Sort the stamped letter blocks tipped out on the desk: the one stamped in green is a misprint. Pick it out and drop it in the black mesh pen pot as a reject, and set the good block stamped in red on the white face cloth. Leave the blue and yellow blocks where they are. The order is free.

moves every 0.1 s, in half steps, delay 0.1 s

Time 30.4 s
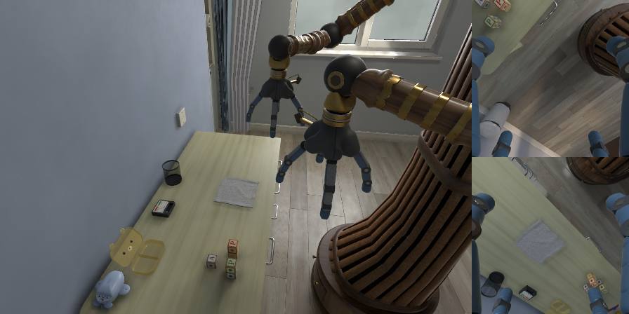C534 R540624498500600500481500402195t500390679i609500679m500609679r391500679e609559577 L558613389500600500519500598196t500610679i610500679m500390679r390500679e638551322

R502498502 L502498502
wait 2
L502500502
L500502500500500502500e502510508
L500504500e506516512
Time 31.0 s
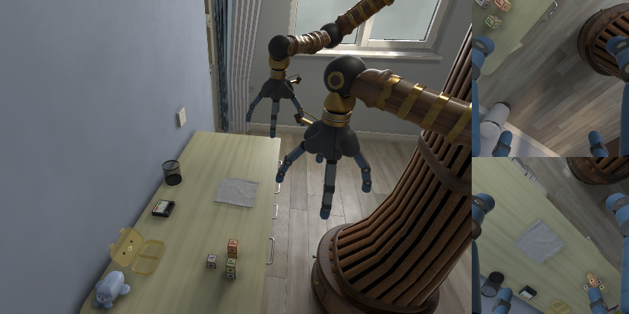C534 R540624498500600500481500402195t500390679i609500679m500609679r391500679e609559577 L558613389500600500519500598196t500610679i610500679m500390679r390500679e638551322

L498506500500500502500e508520514
L496508502500500504500e508520516
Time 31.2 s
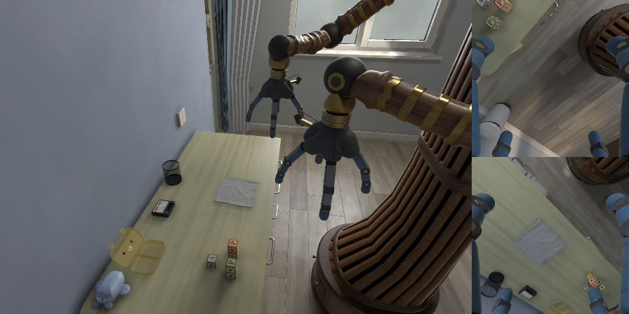C534 R540624498500600500481500402195t500390679i609500679m500609679r391500679e609559577 L557614388500600500519500598196t500610679i610500679m500390679r390500679e639553323

L496510502500500504500e510522516
L494510500500500504500e509526520
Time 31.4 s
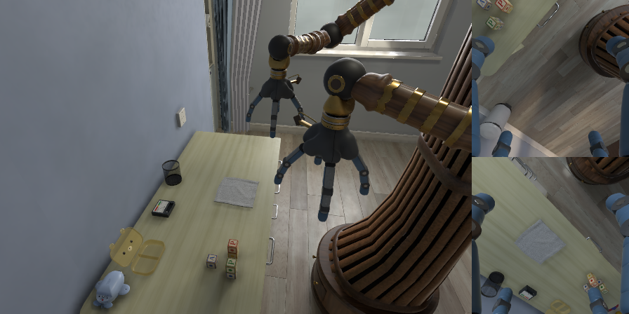C534 R540624498500600500481500402195t500390679i609500679m500609679r391500679e609559577 L557615388498600501519500598196t500610679i610500679m500390679r390500679e640555325

L494512500500500504500e511528524
L492512498500500504500e513530528
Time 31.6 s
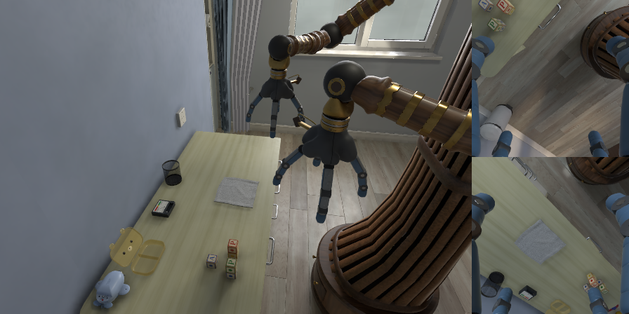C534 R540624498500600500481500402195t500390679i609500679m500609679r391500679e609559577 L556616388497600501519500598196t500610679i610500679m500390679r390500679e642558327

L492514500500500504500e513532530
L492514498500500504500e515536534
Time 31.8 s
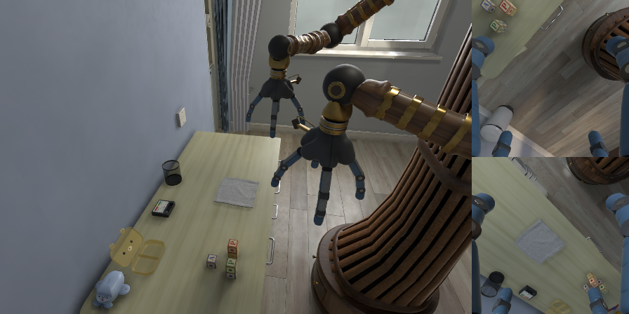C534 R540624498500600500481500402195t500390679i609500679m500609679r391500679e609559577 L554618388496600501519500598196t500610679i610500679m500390679r390500679e644561330

L492514498500500504500e515538538
L492516498500498506500e515536540
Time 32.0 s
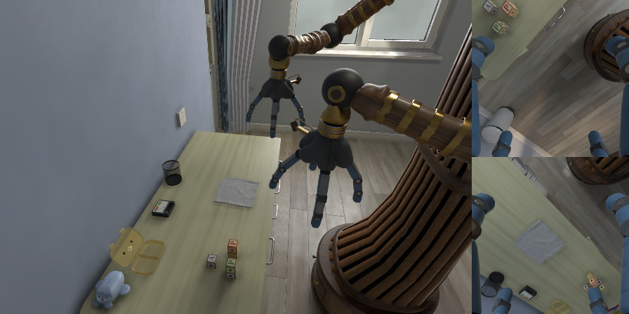C534 R540624498500600500481500402195t500390679i609500679m500609679r391500679e609559577 L553620387494600501520500598196t500610679i610500679m500390679r390500679e647567336

L490516498498498506500e515538544
L490516498e513540550
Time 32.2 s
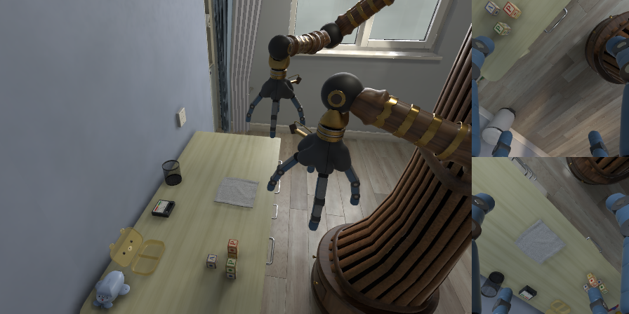C534 R540624498500600500481500402195t500390679i609500679m500609679r391500679e609559577 L552622387493600502519500598196t500610679i610500679m500390679r390500679e648569338

L488516500498500504500e511538552
L488518498498498506500e511538556
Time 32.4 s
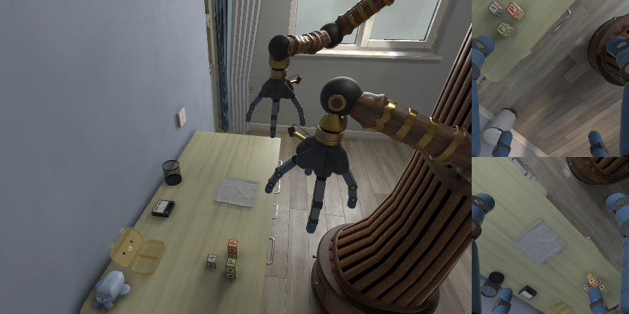C534 R540624498500600500481500402195t500390679i609500679m500609679r391500679e609559577 L550624387492600501519500598196t500610679i610500679m500390679r390500679e650573344

L490518498e511538560
L490516498498498504500e506538562
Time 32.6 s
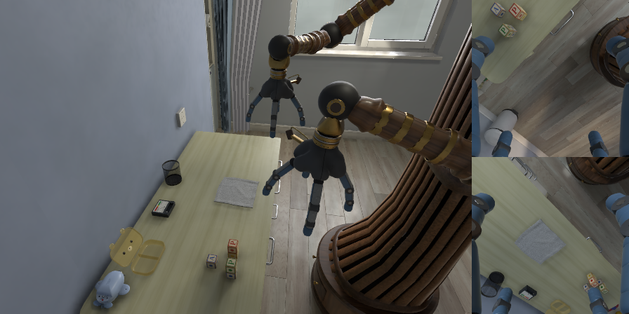C534 R540624498500600500481500402195t500390679i609500679m500609679r391500679e609559577 L548627386489599501518501598196t500610679i610500679m500390679r390500679e652579353

L490516500496498504500e502536566
L490516500e500534568
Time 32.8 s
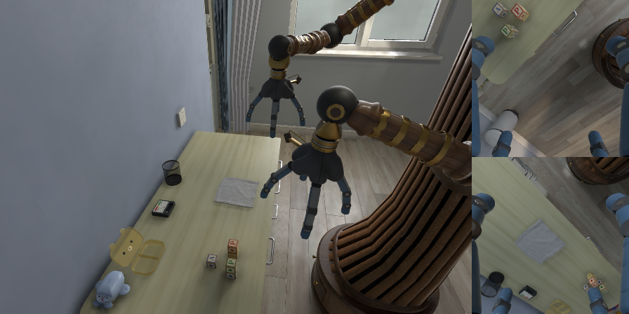C534 R540624498500600500481500402195t500390679i609500679m500609679r391500679e609559577 L547628386488599501518502598196t500610679i610500679m500390679r390500679e653581356

L488514500496498502500e496530572
L488514500e494530574
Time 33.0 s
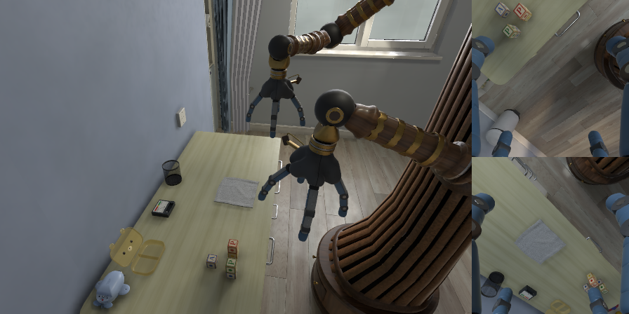C534 R540624498500600500481500402195t500390679i609500679m500609679r391500679e609559577 L546630386488599499517503598196t500610679i610500679m500390679r390500679e653585364

L490512500496498502500e492528574
L490510500e488524576
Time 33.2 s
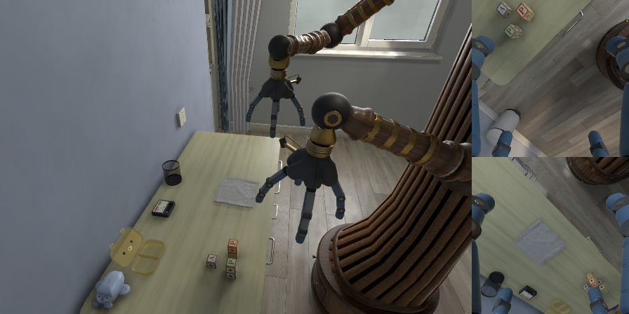C534 R540624498500600500481500402195t500390679i609500679m500609679r391500679e609559577 L544632385487599499516503599196t500610679i610500679m500390679r390500679e653588372

L490508502e482520578
L490508502496498500500e478518577
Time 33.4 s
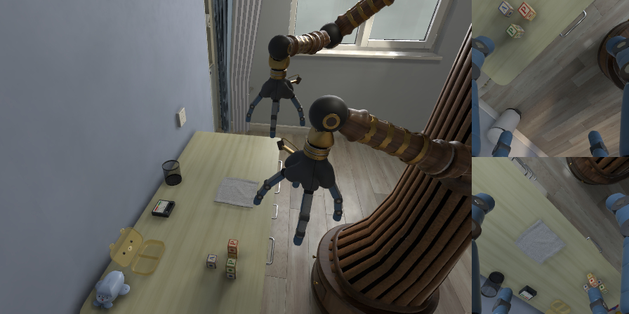C534 R540624498500600500481500402195t500390679i609500679m500609679r391500679e609559577 L542633385487599498516504599196t500610679i610500679m500390679r390500679e652591379

L488508502496498498500e474516579
L488504504e470512579
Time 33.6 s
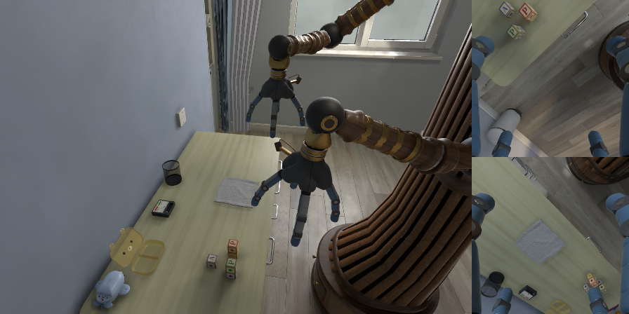C534 R540624498500600500481500402195t500390679i609500679m500609679r391500679e609559577 L541635385487599497515505599196t500610679i610500679m500390679r390500679e649594391

L488502502498498498500e470508577
L488502502e466504575
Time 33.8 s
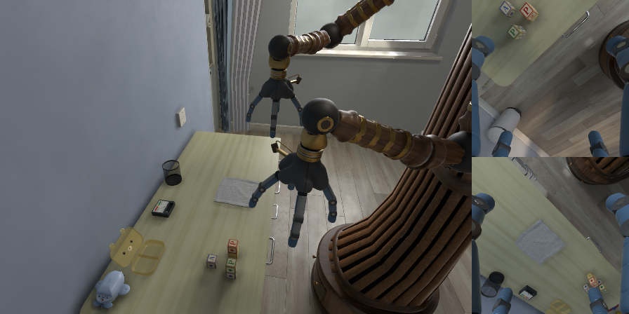C534 R540624498500600500481500402195t500390679i609500679m500609679r391500679e609559577 L539635385488599496515505599196t500610679i610500679m500390679r390500679e646595399

L488500504498500498500
L488496502498500496500
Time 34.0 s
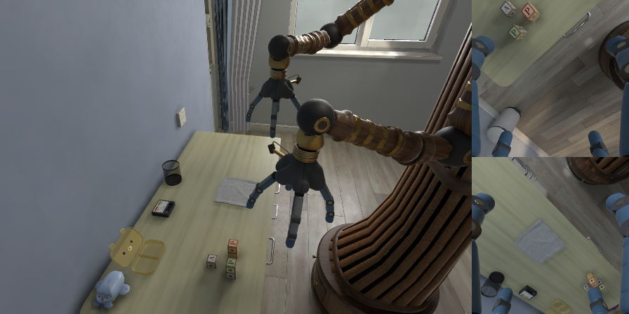C534 R540624498500600500481500402195t500390679i609500679m500609679r391500679e609559577 L537636385489599496515505599196t500610679i610500679m500390679r390500679e643595406

L488494504498500496500
L488492504498500496500
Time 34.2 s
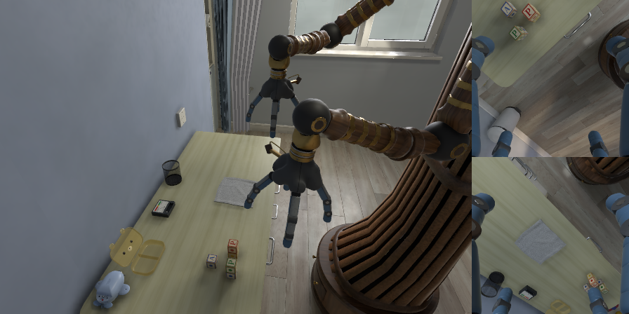C534 R540624498500600500481500402195t500390679i609500679m500609679r391500679e609559577 L536635385490599496515505599196t500610679i610500679m500390679r390500679e641595410

L488492504
L488490504500500498500e457486557
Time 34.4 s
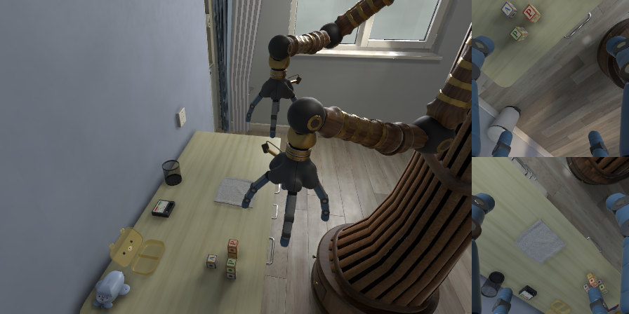C534 R540624498500600500481500402195t500390679i609500679m500609679r391500679e609559577 L534635386492600496515505599196t500610679i610500679m500390679r390500679e635593419

L488488502500500496500e451484559
L486488502500502496500e451482553
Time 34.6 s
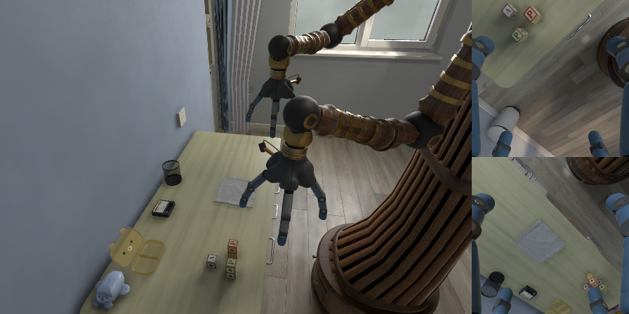C534 R540624498500600500481500402195t500390679i609500679m500609679r391500679e609559577 L533634386493600496515505599196t500610679i610500679m500390679r390500679e632593422

L486488500500502496500e453482545
L488486502e457482541
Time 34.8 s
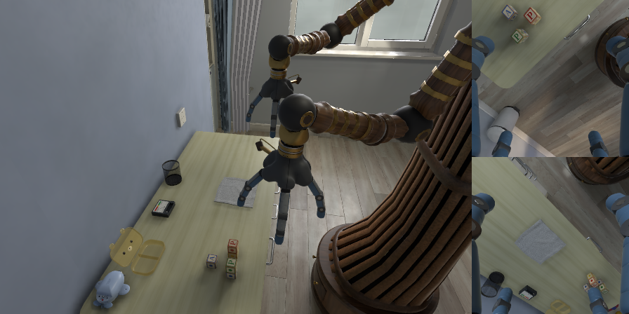C534 R540624498500600500481500402195t500390679i609500679m500609679r391500679e609559577 L531633386495600497516504599196t500610679i610500679m500390679r390500679e627591427

L490484502500500498500e459482537
R504498500 L490484500500502496500e459480533
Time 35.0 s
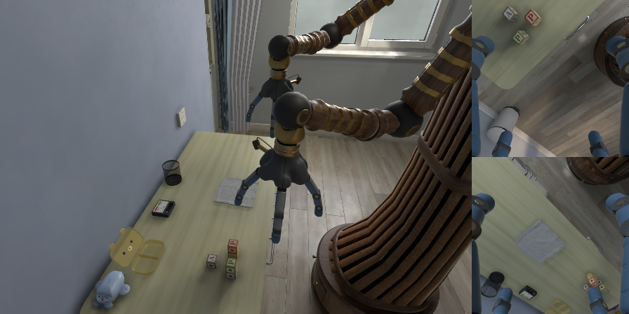C534 R540624498500600500481500402195t500390679i609500679m500609679r391500679e609559577 L529631386496600497517503599196t500610679i610500679m500390679r390500679e623589432

L490486500e459478527
L490486500502500498500e463480525
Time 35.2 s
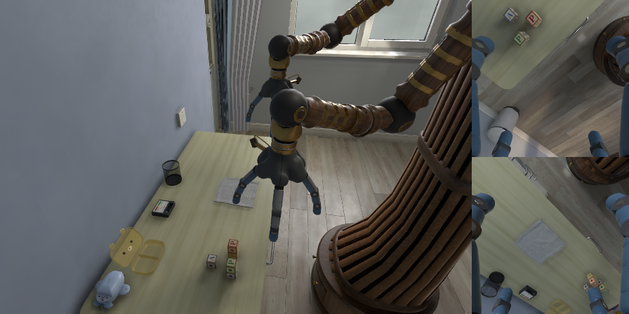C534 R540624498500600500481500402195t500390679i609500679m500609679r391500679e609559577 L527629386498600498518503598196t500610679i610500679m500390679r390500679e617586436

L492486500502500498500e465482521
L492486498500502498500e468482519
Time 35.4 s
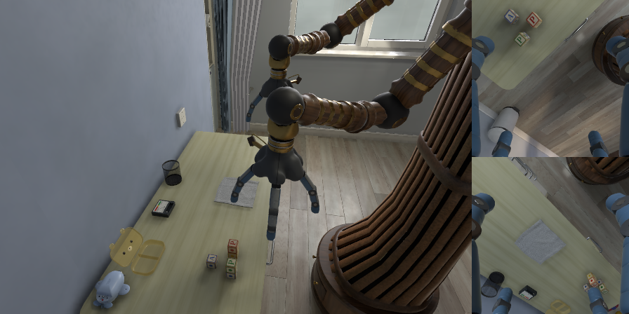C534 R540624498500600500481500402195t500390679i609500679m500609679r391500679e609559577 L526628386498600498518502598196t500610679i610500679m500390679r390500679e615585438

L492488500500502498500e472484517
L494490500e474486513
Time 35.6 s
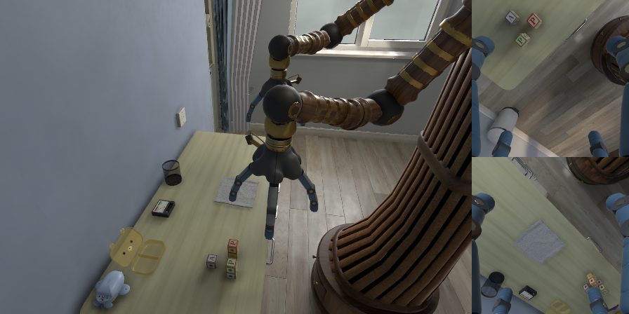C534 R540624498500600500481500402195t500390679i609500679m500609679r391500679e609559577 L525627386499600499518501598196t500610679i610500679m500390679r390500679e612583440

L498490498e478488511
L498490500502500500500e482488510
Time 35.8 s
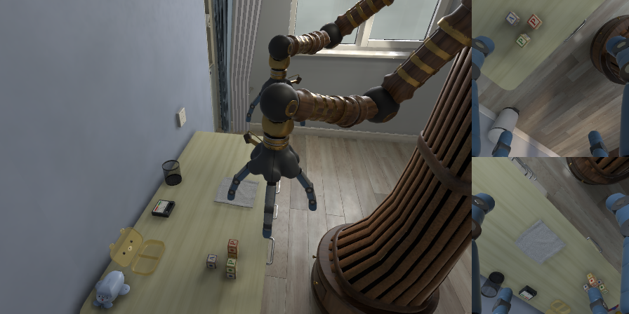C534 R540624498500600500481500402195t500390679i609500679m500609679r391500679e609559577 L524626386500600499519501598196t500610679i610500679m500390679r390500679e610582441

L498492500e484490506
L500496500500502500500e488492504
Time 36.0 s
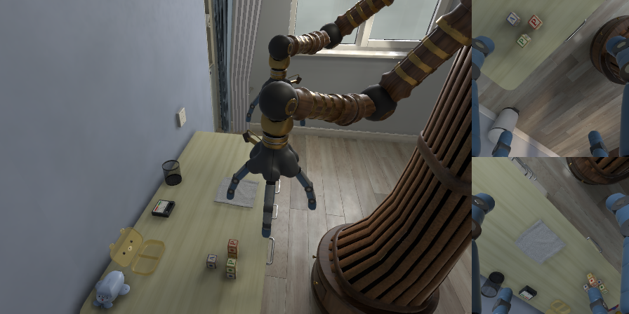C534 R540624498500600500481500402195t500390679i609500679m500609679r391500679e609559577 L524625386500600500519500598196t500610679i610500679m500390679r390500679e608581442

hold
L502498500500500500500
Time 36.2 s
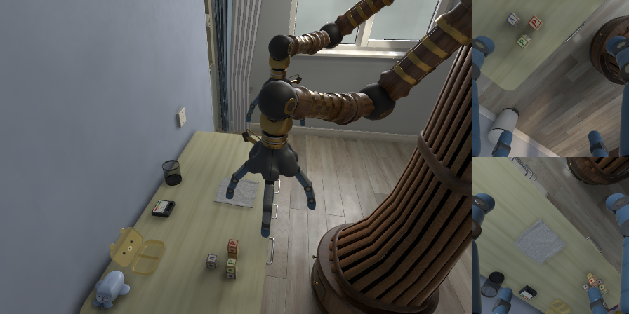C534 R540624498500600500481500402195t500390679i609500679m500609679r391500679e609559577 L524625385500600500519500598196t500610679i610500679m500390679r390500679e607581442

hold
hold
hold
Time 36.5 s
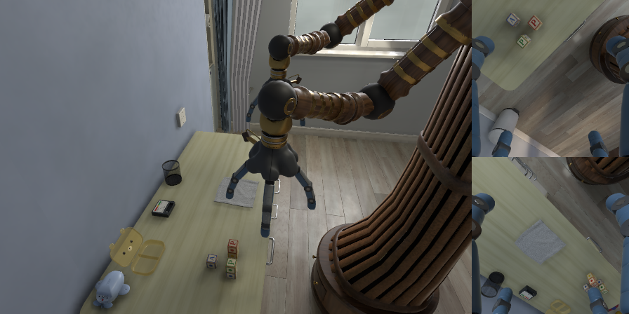C534 R540624498500600500481500402195t500390679i609500679m500609679r391500679e609559577 L524625385500600500519500598196t500610679i610500679m500390679r390500679e607580442

hold
L504496500
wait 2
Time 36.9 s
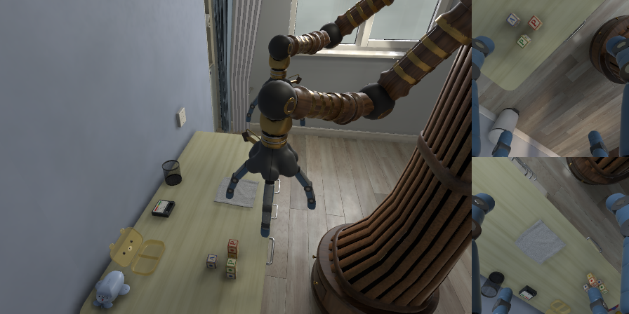C534 R540624498500600500481500402195t500390679i609500679m500609679r391500679e609559577 L524625385500600500519500598196t500610679i610500679m500390679r390500679e607580442

R502494500 L500496500i499500500m500501500r501500500
R502474500 L486480500t500494500i494500500m500506500r506500500
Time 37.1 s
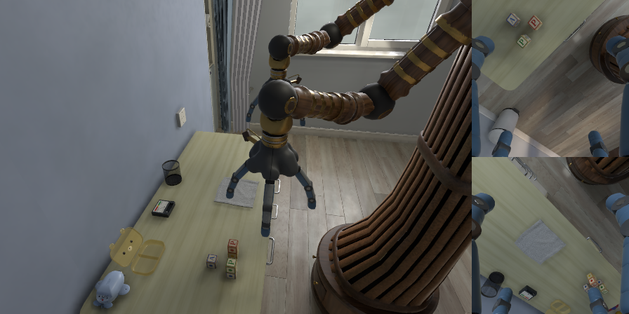C534 R540624498500600500481500402195t500390679i609500679m500609679r391500679e609559577 L524624385500600500519500598196t500610679i610500679m500390679r390500679e607580442

R502450502 L468460497t500488500i488500500m500511500r512500500
R504426508 L450442495t500489500i488500500m500511500r511500500
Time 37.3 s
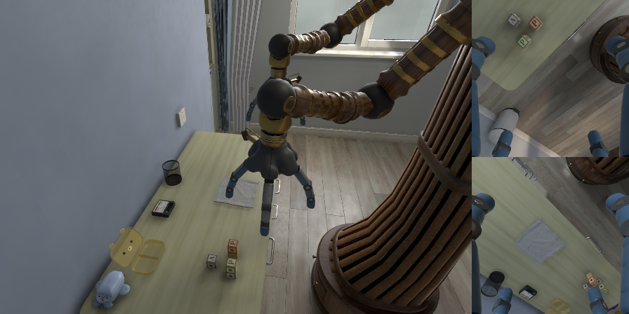C534 R540621498500600500481500402195t500390679i609500679m500609679r391500679e608559577 L522623385500600500519500598196t500608679i607500679m500393679r393500679e605579443

R504412512e471454527 L438430494t500491500i489500500m500511500r511500500
R506406520e457416551 L434424494t500494500i489500500m500511500r511500500
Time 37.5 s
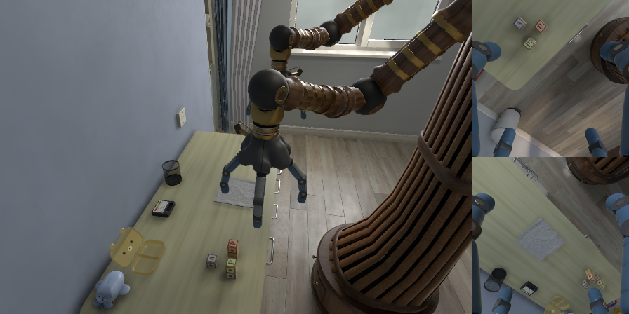C534 R541614499500600500481500402195t500390679i609500679m500609679r391500679e607556578 L517617385500600500519500598178t500599679i598500679m500401679r401500679e598575443

R507408528e452390565 L436424494t500495500i489500500m500511500r511500500
R511412538e468398561 L444432497t500494500i489500500m500511500r511500500e424432514
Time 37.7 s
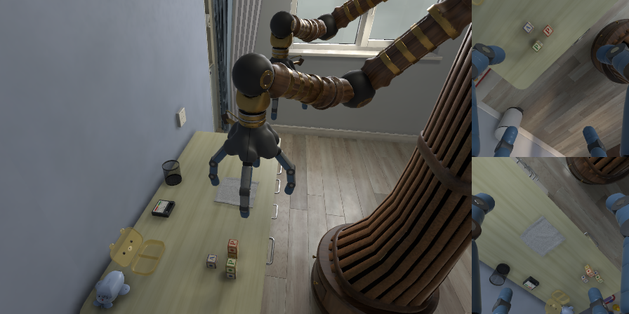C534 R541601502499600500481500402195t500390679i609500679m500609679r391500679e600542587 L507606384500600500519499598165t500593679i590500679m500409679r410500679e585566443

R515416548e487408560 L452442497t500493500i489500500m500511500r511500500e429422528
R517424560e502418562 L464454499t500492500i489500500m500511500r511500500e443430527
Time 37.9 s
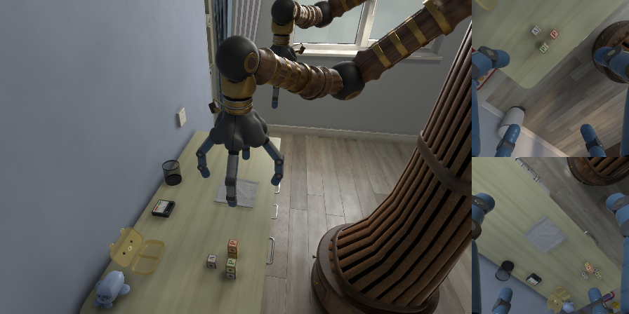C534 R541594505499600500481500402195t500390679i609500679m500609679r391500679e599537591 L502601383501600500519499598157t500591679i585500679m500414679r414500679e580562444

R516432570e517434560 L478466499t500492500i489500500m500511500r511500500e461446521
R518444576e526428567 L490482500t500491500i488500500m500512500r512500500e480470511
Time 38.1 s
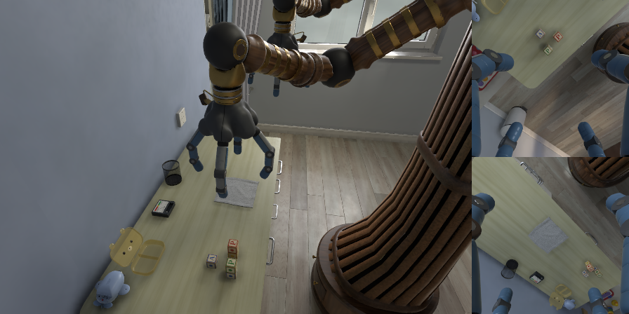C534 R543586511499600500481500402195t500390679i609500679m500609679r391500679e600528598 L497596383500600501519499598145t500586679i578500679m500421679r421500679e574554447

R520454583e536434565 Lt500491500i488500500m500512500r512500500
R520466589e549462557 Lt500491500i488500500m500512500r512500500
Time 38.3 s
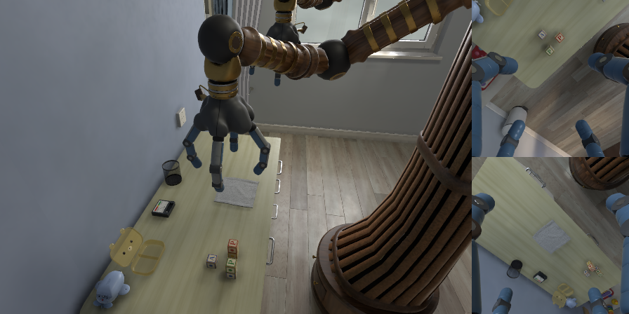C534 R544579519499600500481500402195t500390679i609500679m500609679r391500679e603520605 L496594383500600501519499598133t500581679i572500679m500428679r428500679e572551449

R520476589e557482551 Lt500491500i488500500m500512500r512500500
R518484580e553488543 Lt500489500i488500500m500512500r512500500
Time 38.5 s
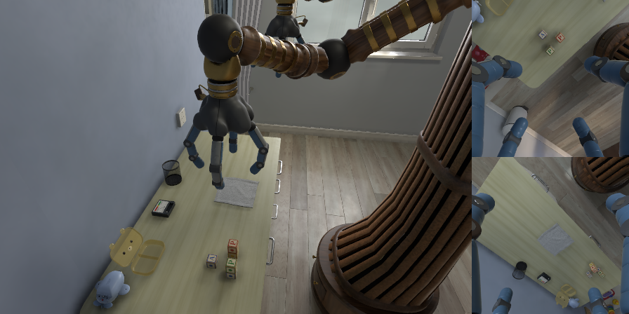C534 R546575529500600500481500402195t500390679i609500679m500609679r391500679e609516613 L496594383500600500519500598120t500575679i564500679m500435679r435500679e572551449

R516490570e547490535 Lt500488500i488500500m500513500r512500500
R513494552 Lt500488500i487500500m500513500r513500500
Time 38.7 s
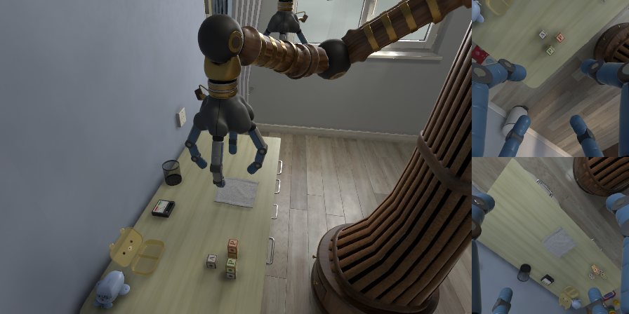C534 R548574539500600500481500402195t500390679i609500679m500609679r391500679e616514618 L496594383500600500519500598107t500568679i557500679m500442679r443500679e572551449

R509496534 Lt500487500i487500500m500513500r513500500
R506498514 Lt500487500i487500500m500513500r513500500
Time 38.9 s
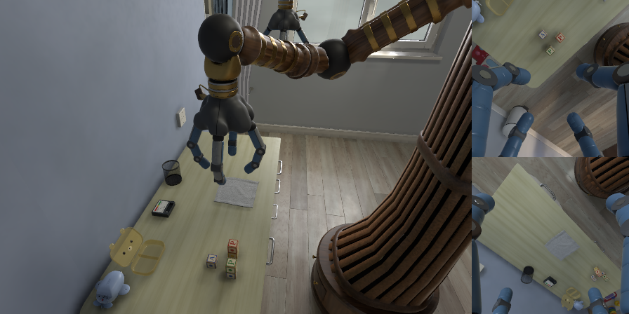C534 R550573545500600499481499402195t500390679i609500679m500609679r391500679e621513621 L496594383500600500519500598091t500560679i550500679m500450679r450500679e572551449

Lt500487500i488500500m500512500r512500500
Lt500487500i494500500m500506500r506500500
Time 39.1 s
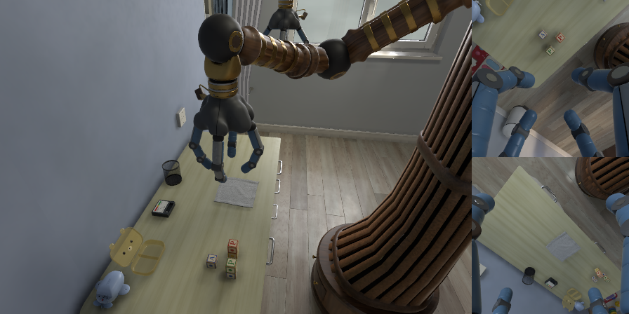C534 R550573548500600500481500402195t500390679i609500679m500609679r391500679e622513622 L496594383500600500519500598075t500552679i542500679m500458679r458500679e572551449

Lt500487499i495500499m500505499r505500499
Lt500496498i492500497m500508497r508500497
